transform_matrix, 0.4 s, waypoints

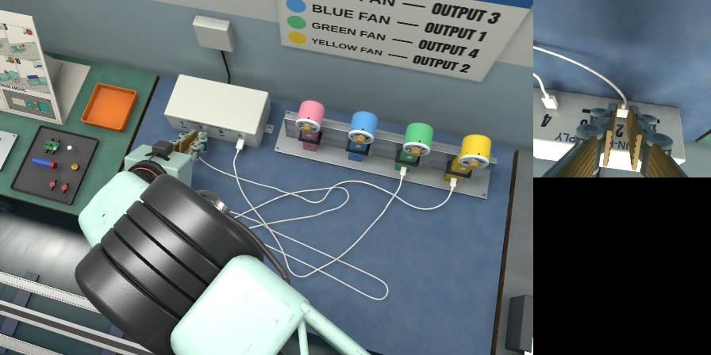R 834 -657 57, -4 -71 -70, 100 -6 0, 15. Base. Camera 480 -256 1060, 15 -31 -94, -97 -21 -9
matrix: 0.037 0.998 -0.043 0.834 0.697 -0.056 -0.715 -0.657 -0.716 -0.004 -0.698 0.057; gripper: 0.015
base: 0.000 0.000 0.000

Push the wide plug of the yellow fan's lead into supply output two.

matrix: 0.035 0.998 -0.045 0.833 0.685 -0.057 -0.726 -0.669 -0.727 -0.005 -0.686 0.057; gripper: 0.008
